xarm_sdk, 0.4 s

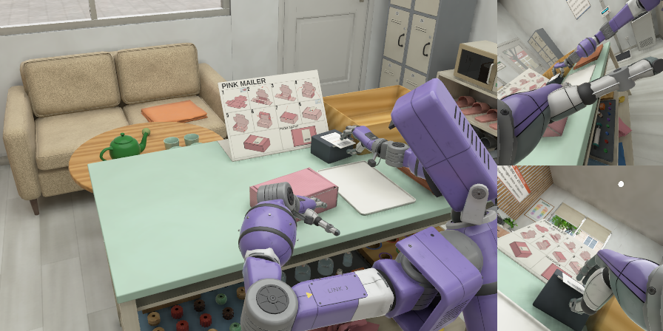R 806 -273 899, 76 2 -65, 65 1 76, 38, tips 15 20 124, 21 73 125, 4 73 125, -12 74 121. L 434 201 924, 8 -16 -98, -43 88 -17, 96, tips 122 -1 31, 26 -141 100, 4 -150 105, -17 -143 100. Base. Camera -353 847 1679, 75 -45 -48, -52 -85 -1
right.set_servo_cartesian([805.7, -272.8, 898.8, 130.3, -0.2, 91.3])
right.set_gripper_position(332)
right.move_thumb(15.0, 20.4, 124.2)
right.move_index(21.2, 72.7, 125.2)
right.move_middle(4.1, 73.2, 125.1)
right.move_ring(-12.4, 73.6, 121.3)
left.set_servo_cartesian([434.5, 201.3, 923.8, -170.1, 0.0, -153.8])
left.set_gripper_position(850)
left.move_thumb(122.2, -1.4, 31.5)
left.move_index(26.1, -141.0, 99.7)
left.move_middle(4.1, -150.5, 104.7)
left.move_ring(-17.1, -142.7, 100.1)
base.move(0.0, 0.0, 0.0)

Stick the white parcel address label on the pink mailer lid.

right.set_servo_cartesian([809.5, -272.8, 899.4, 130.2, -0.2, 91.2])
right.set_gripper_position(337)
right.move_thumb(15.1, 20.3, 124.2)
right.move_index(21.3, 72.9, 125.2)
right.move_middle(4.2, 73.3, 125.1)
right.move_ring(-12.4, 73.5, 121.3)
left.set_servo_cartesian([434.4, 201.3, 923.8, -170.0, 0.0, -153.8])
left.move_thumb(122.2, -1.2, 30.9)
left.move_index(26.1, -140.1, 100.6)
left.move_ring(-17.2, -142.8, 100.1)
base.move(0.1, 0.1, 0.0)
